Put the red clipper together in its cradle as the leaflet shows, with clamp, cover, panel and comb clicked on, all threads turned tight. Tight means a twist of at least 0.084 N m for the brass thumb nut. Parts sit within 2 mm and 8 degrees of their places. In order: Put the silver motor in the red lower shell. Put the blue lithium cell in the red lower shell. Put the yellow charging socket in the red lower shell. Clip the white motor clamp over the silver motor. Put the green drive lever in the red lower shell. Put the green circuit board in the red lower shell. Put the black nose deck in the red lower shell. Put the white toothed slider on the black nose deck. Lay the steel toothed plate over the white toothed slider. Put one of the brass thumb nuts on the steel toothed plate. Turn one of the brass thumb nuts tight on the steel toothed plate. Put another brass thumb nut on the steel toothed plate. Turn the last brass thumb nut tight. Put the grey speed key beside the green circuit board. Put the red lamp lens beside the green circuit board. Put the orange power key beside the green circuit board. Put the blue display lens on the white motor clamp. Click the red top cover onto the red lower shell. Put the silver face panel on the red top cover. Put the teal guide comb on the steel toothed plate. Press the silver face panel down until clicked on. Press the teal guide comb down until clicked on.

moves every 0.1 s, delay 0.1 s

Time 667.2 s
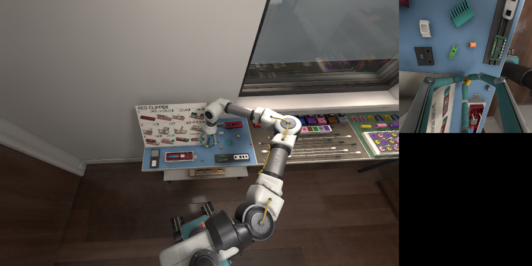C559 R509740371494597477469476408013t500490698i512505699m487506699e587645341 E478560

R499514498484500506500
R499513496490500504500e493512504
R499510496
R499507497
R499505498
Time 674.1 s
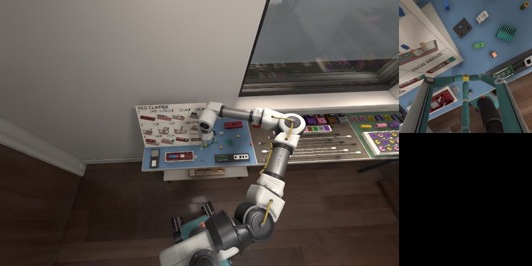C559 R503732365500600500552500415013t500487699i512509700m491505698e586640341 E478560

R449497488500524500500
R447499487500524500500
R447499487500524500500
R447499487500524500500
R447499487500524500500e452496510
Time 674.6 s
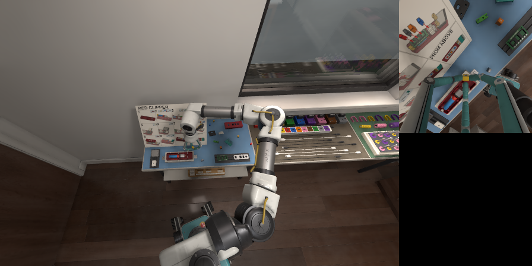C559 R480730360501600500515500401013t500486700i512508700m491505698e563637350 E478560

R447499487501524501500
R447498488501524501500
R447499488501524501500
R448500487500524500500
R451503488500524500500
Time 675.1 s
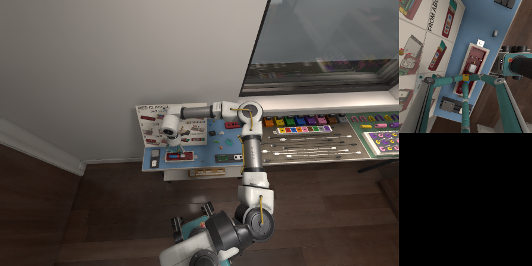C559 R460730355500600500483500401013t500486700i512508700m491505698e545635352 E478560

R460508490500521500500
R470513492501517501500
R483518495
R492521497
R498515498500501500500
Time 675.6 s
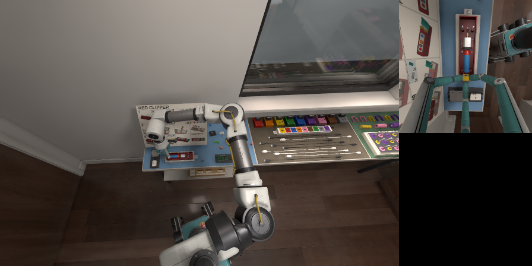C559 R444735352500600500455500410013t500486700i512508700m491505698e529639352 E478560

R500508499
hold
hold
hold
hold
R500499499
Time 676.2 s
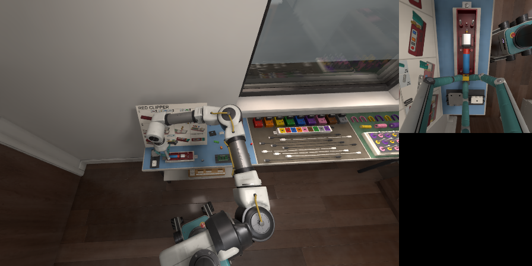C559 R444738352500600500455500411013t500486700i512508700m491505698e529640352 E478560

R500500499
R500502499
R499503499
R498504499
R498503498
R498503498
R499502499
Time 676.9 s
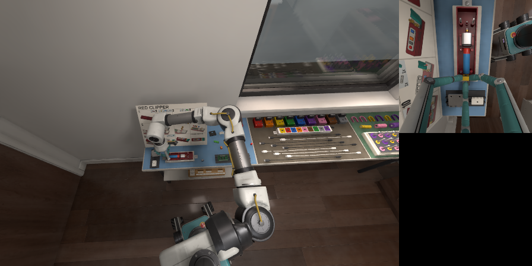C559 R443740352500600500455500411013t500486700i512508700m491505698e528641352 E478560

R500502499
hold
hold
hold
R500499499
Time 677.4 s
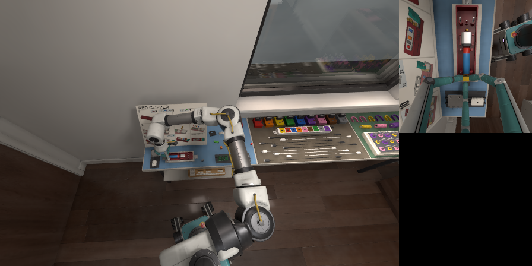C559 R443741352500600500455500411013t500487699i512508700m491505698e528641352 E478560

R500497499
R500496499
R499496499
R499496499
Re498496499
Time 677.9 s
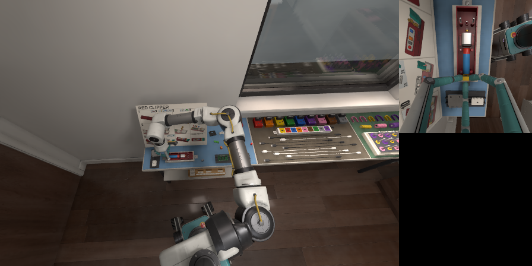C559 R443740352500600500455500411013t500486700i512508700m491505698e528641352 E478560

hold
hold
hold
hold
R500499498499501499500
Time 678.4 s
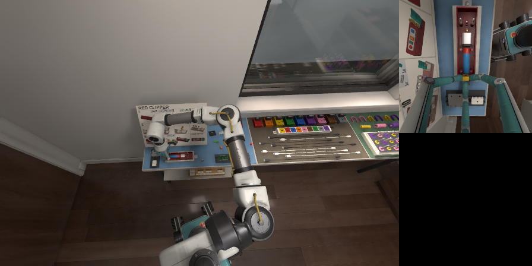C559 R443740352500600500455500411013t500486700i512508700m491505698e528640352 E478560

R500499498499502499500
R499501498
R499502498
R498503498
R498503499
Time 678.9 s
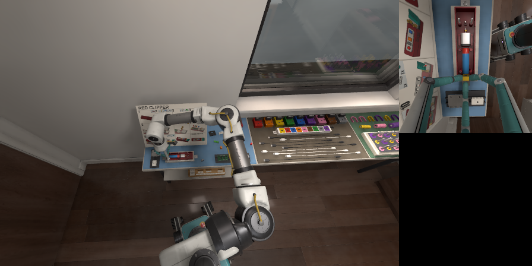C559 R443741352501600499454500411013t500486700i512508700m491505698e527641352 E478560

R499503499
hold
R500502499
hold
hold
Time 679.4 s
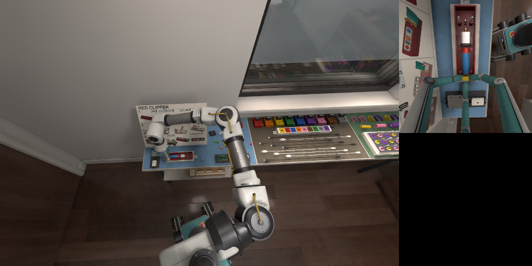C559 R443742352501600499454500411013t500486700i512507699m491505698e527641353 E478560

hold
R500500498
R500498498
R500497498i497494498
R500496499
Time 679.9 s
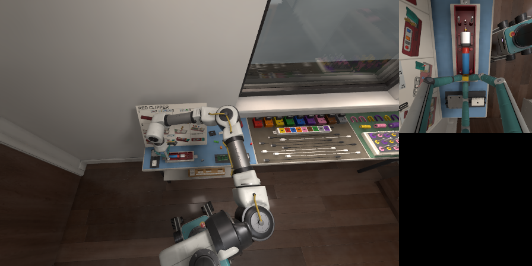C559 R443742352501600499454500411013t500486700i512507699m491505698e527641352 E478560

hold
R499497499
hold
hold
hold
R500499498504502501500
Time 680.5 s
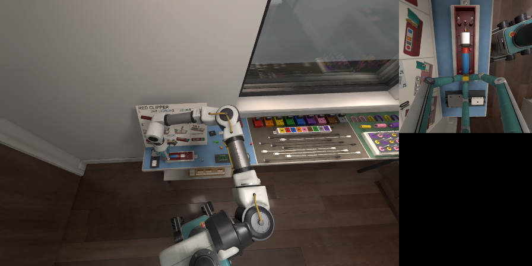C559 R443741352501600499454500411013t500486700i513507699m491505698e527641352 E478560

R500499497507503502500
R500500497507503501500
hold
R499502499
R498502499
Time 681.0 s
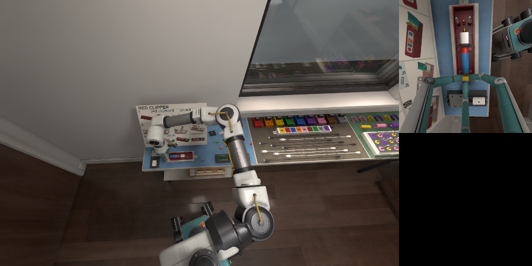C559 R443741352500600506451505413013t500486700i513507699m491505698e526638352 E478560

R499503499
hold
R500501499i495495498
hold
hold
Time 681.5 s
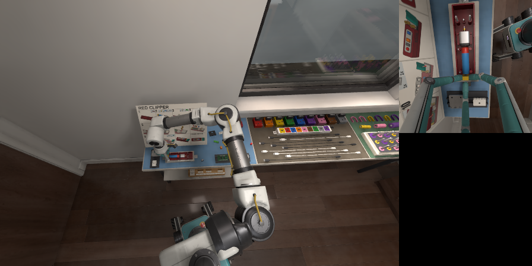C559 R443742352500600506451505413013t500486700i513507699m491505698e526639352 E478560

Rt500502499i498497499
Rt500499500i500499500
Ri501500500m499501500
Rt500499500i502501500m498501500
Rt500498500i503501500m497502500
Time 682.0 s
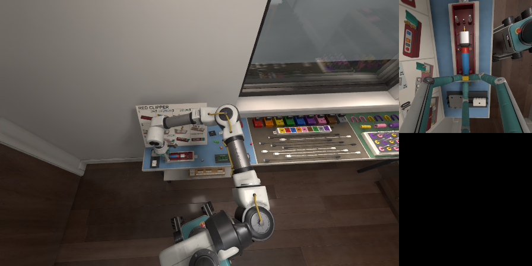C559 R443742352500600506451505413015t500485700i513507699m491505698e526639352 E478560

Rt500497500i503502500m497502500
Rt500496500i505503500m497502500
Rt500496500i505503501m498501500
Rt500496500i506504501
Rt500496500
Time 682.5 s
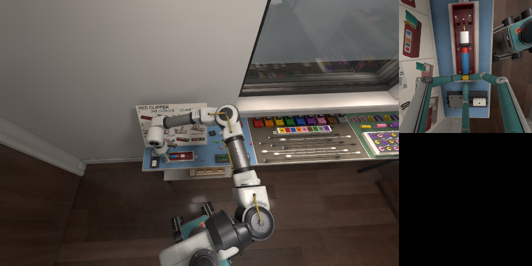C559 R443742352500600506451505413021t500482699i515508698m487508698e526639352 E478560

Rt500493501i508506502m497502501
R500498499t500492501i508506502m496502501
R500495499t500492501i509507502m495502501
R500492499t500492501i509507502m497502501
R500488498t500496501i507506502
R499484497t500501500i499500500m501500500
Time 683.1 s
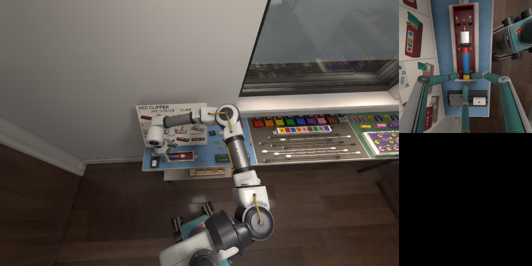C559 R443741352500600506451505413036t500474700i523513700m482510699e527638352 E478560

R499485497t500506499i492495498m505497499
R499490498i491494498
Rt500503500i498498500m498501501
Ri501500501
hold
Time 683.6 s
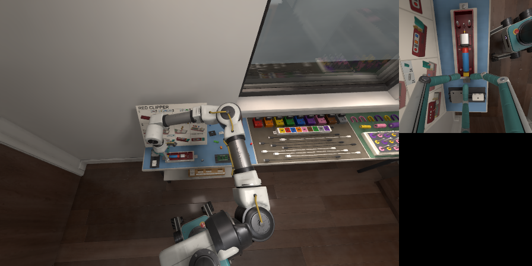C559 R443736352500600506451505413027t500479699i518510699m484509699e527636352 E478560

hold
R509487500500491500500t500501500i499500500m500499500
R520478502500481499500
R540478506500465498500m501500500
R557487509500451497500
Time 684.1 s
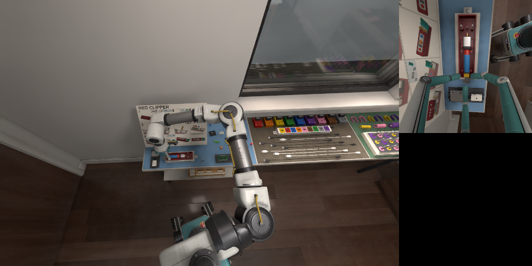C559 R447732352500600506463505407029t500479699i518511699m482510700e535634352 E478560

R569495512499442497500
R574498512499439497500
R575499513499438496500
R574499513499438496500e572507485
R572499516499437496500e570506480
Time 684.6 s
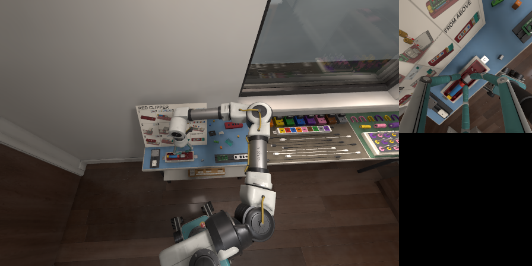C559 R473730357499600505537505407029t500480699i518511699m482511700e560636351 E478560

R570499520499437497500e565508477
R566498528499437498500
R562499537499437498500
R557499544499438498500
R555499547499439498500
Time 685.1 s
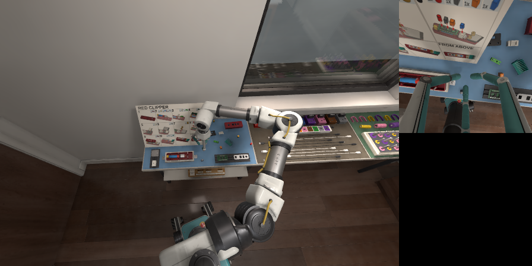C559 R505730370499600502599501484029t500480699i518511699m482511700e590641340 E478560

R554499548500439498500e525508485
R555499549500438498500e520506487
R554501548500437499500e514508491
R550506545500438499500e509510495
R538520533500445499500e503511499
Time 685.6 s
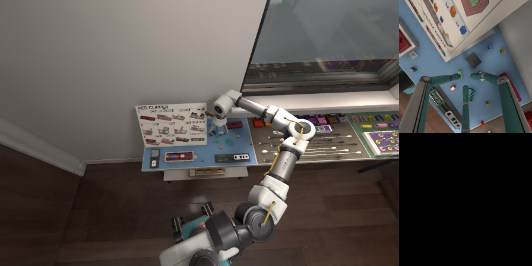C559 R529730390499600500574500568029t500480699i518511699m482511700e598643334 E478560

R524533520500455499500
R511529509500471499500
R504517502500485500500
R500505500
hold
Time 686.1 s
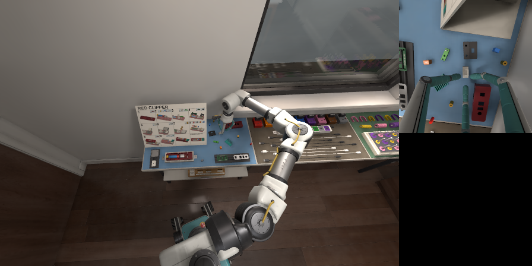C559 R537740398500600499532501595029t500480699i518511699m482511700e597647335 E478560

hold
hold
R499505498
R500511498501501499500
R500514499
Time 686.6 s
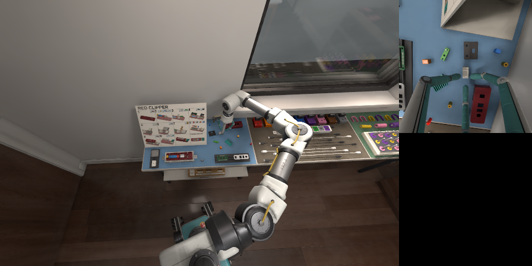C559 R537742398500600499531501595029t500480699i518511699m482511700e597648335 E478560

R500512499
hold
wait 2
R499499499
hold
hold
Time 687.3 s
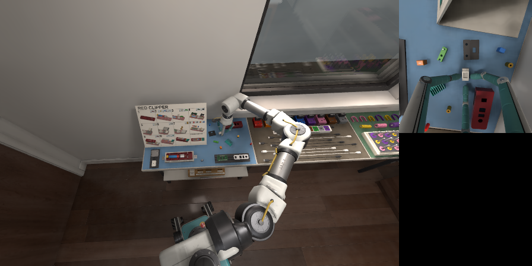C559 R537746398500600500532500595029t500480699i518511699m482511700e597649335 E478560

Rt500505500i496497500m505497500
hold
Rt500505500i496497500m505497500
Rt500502499i497498499m503498499
Rt500504499i494497498m505497498
hold
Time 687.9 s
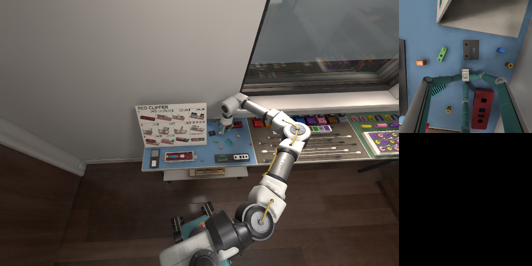C559 R537746398500600500532500595018t500484700i514508700m488507700e596649335 E478560

R500497498t500504499i495496499m504497499
R500495498t500504499i497495499
R499493499m501499500
R499490499
R499488499
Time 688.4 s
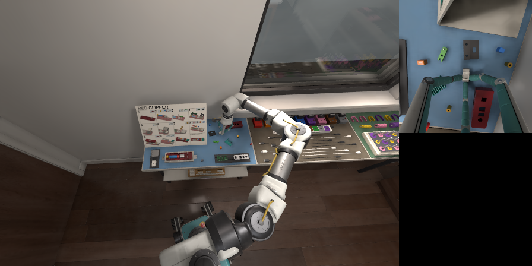C559 R537745398500600500532500595014t500485699i512508699m492505698e597649335 E478560

R500487498
R500489498
hold
R499496499i497494498
hold
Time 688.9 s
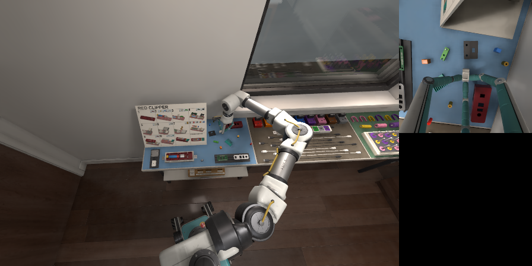C559 R537741398500600500532500595014t500485699i512508699m492505698e597648335 E478560

hold
hold
R499482497500494500500
R497468494500488500500
R492464485500482500500
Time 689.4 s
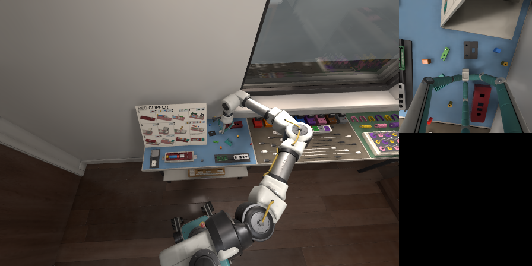C559 R537739397500600500528500596014t500485699i513508699m492505698e598646334 E478560

R486473473500479500500
R481485463499477500500
R477492456499477500500e506496495
R474496453499477500500
R471498454499477500500
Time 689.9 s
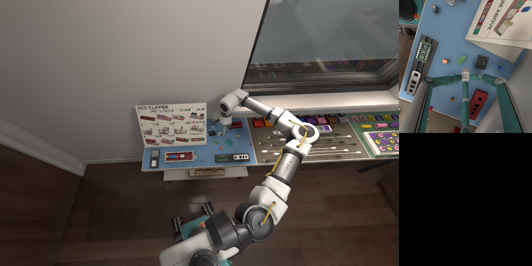C559 R531730387500600500500500600014t500485699i513508699m492505698e600645332 E478560

R466499459499477500500
R461499466499477500500
R455499473500477500500e476495517
R450499479500477500500e468493521
R448499482499477500500
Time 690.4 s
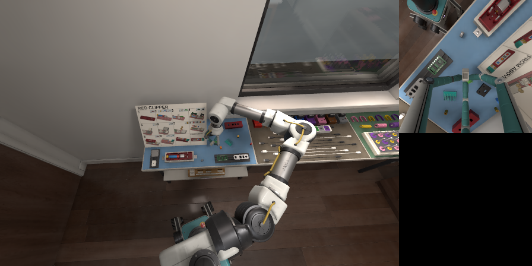C559 R514730370501600500463500593014t500485699i513508699m492505698e593642337 E478560

R447499483499477500500
R447499483499477500500
R447499483500477501500
R448499483500477501500
R448499484500478501500e456496515
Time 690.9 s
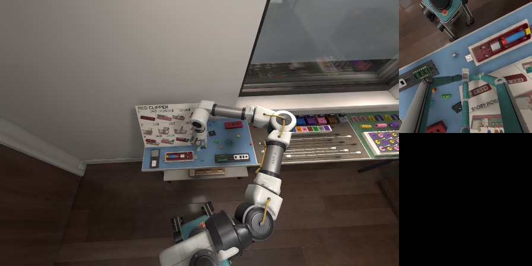C559 R494730364501600499436502577014t500485699i513508699m492505698e578641345 E478560

R448499484500477500500e454497514
R449500484500478500500e454499512
R456504485500480500500
R465508488500484501500
R479515492500490501500
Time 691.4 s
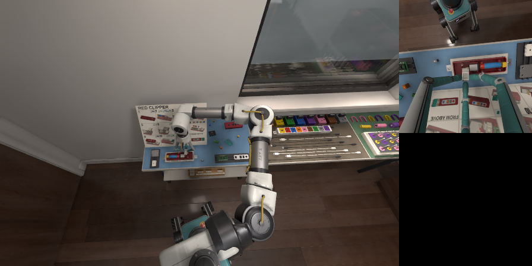C559 R472731357502600499413502550014t500485699i513508699m492505698e556641352 E478560

R490519495
R497515498
hold
hold
hold
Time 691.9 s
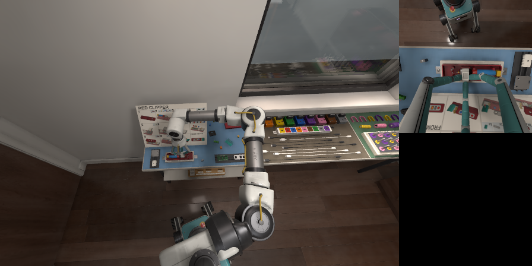C559 R468737356501600499410501544014t500485699i513508699m492505698e553644353 E478560

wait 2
R499500498
R499503498
R499506498
R500506499
R500504500
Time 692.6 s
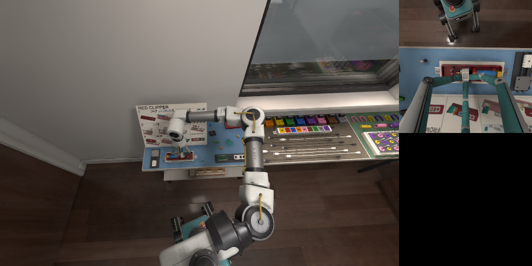C559 R468738356501600499410501544014t500485699i513508699m492505698e553644353 E478560

R499502499
R499501499
hold
hold
R500500499
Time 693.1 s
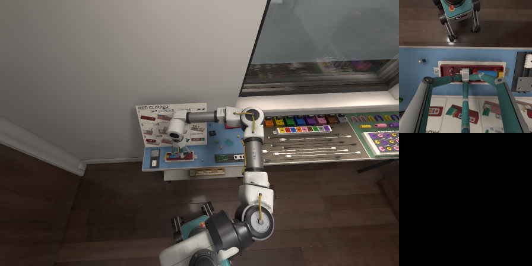C559 R468740356501600499410501544014t500485699i513507699m492505698e553645353 E478560

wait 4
R500499499
R500497499
R499496499
R499495498
hold
hold
